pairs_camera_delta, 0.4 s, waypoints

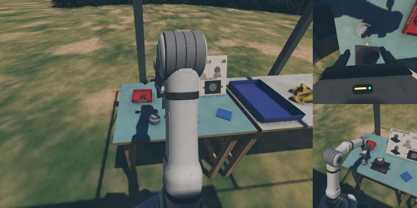R 28 -17 810, 1 76 65, -28 -62 73, 90. Camera 668, 0 -76 -65

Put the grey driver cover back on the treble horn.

position x=-38 y=+49 z=+28 rotation rx=-0.5 ry=-36.2 rz=-30.3
